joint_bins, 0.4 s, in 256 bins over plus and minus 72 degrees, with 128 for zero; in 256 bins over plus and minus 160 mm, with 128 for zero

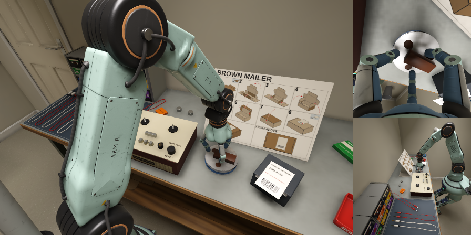R joints 25 16 117 1 36 69, 360 -196 874, 0 -7 -100, -8 -99 7, 62, tips 0 -39 146, 34 19 147, -34 20 146. Torso joints 210. Base. Camera -108 -242 1454, 69 31 -65, 33 -94 -8

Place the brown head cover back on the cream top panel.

128 130 129 128 126 128 110 128 128 128 128 128 128 128 128 128 128 128 128 128
